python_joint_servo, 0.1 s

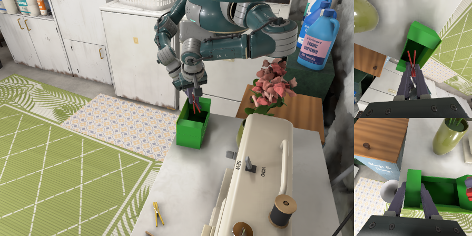R joints 55 -17 -83 61 85 -75 109, 174 184 81, -45 36 -82, 62 78 0, 35. L joints 98 78 -110 114 108 -78 -68, 235 252 159, -21 -31 -93, 97 -19 -15, 11. Torso joints 597. Camera 562 895 651, -29 -72 -63, -92 38 0
right.servo_j([0.953, -0.288, -1.442, 1.062, 1.483, -1.301, 1.902])
right.gripper.move(0.035)
left.servo_j([1.708, 1.367, -1.922, 1.997, 1.893, -1.364, -1.185])
left.gripper.move(0.011)
torso.move(0.597)

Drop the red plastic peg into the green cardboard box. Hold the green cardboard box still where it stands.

right.servo_j([0.953, -0.289, -1.442, 1.062, 1.483, -1.302, 1.902])
right.gripper.move(0.032)
left.servo_j([1.694, 1.367, -1.928, 2.000, 1.883, -1.347, -1.184])
left.gripper.move(0.007)
